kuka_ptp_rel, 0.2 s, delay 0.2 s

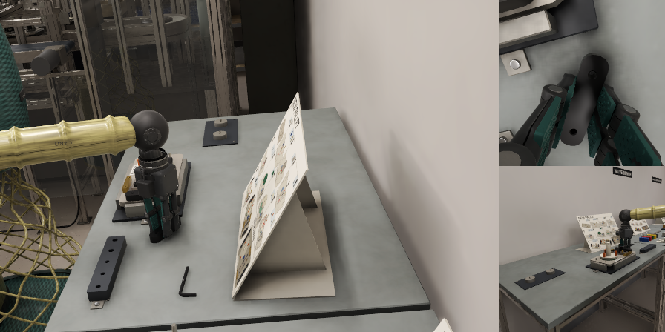R joints 93 86 83 98 -91 -85 -39, 621 -677 23, 0 0 -100, 79 -62 0, 24. Torso joints 610. Base. Camera 707 -1825 672, 10 90 -42, 99 -14 -8

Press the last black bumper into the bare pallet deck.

PTP_REL {A1 0.76, A2 -0.45, A3 0.14, A4 -2.52, A5 0.34, A6 -0.86, A7 -2.10}
GRIP(0.0)
